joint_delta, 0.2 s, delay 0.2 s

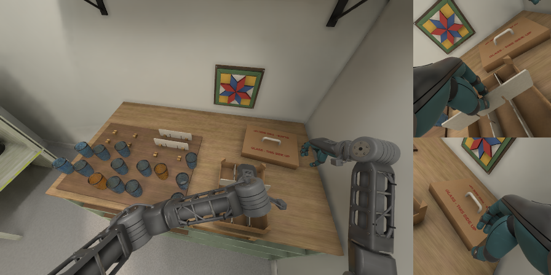R joints 40 19 -4 83 33 -87 -19, 665 -299 1035, 0 0 -100, 92 40 0, 34, tips 15 22 124, 23 71 125, 6 71 125, -10 41 67. L joints 43 5 -60 101 2 -100 63, 516 -65 1002, 9 0 -100, -99 -7 -9, 0, tips 15 -40 124, 23 -52 126, 1 -51 124, -10 -38 59. Torso joints 412. Base. Camera 235 19 1573, 63 16 -76, 24 -97 0

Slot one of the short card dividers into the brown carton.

R500500500500500500500501t500500500i500500500m500500500r500500500 L485505502482513531491501t503471486i496515493m503511493r500500500 B500500500
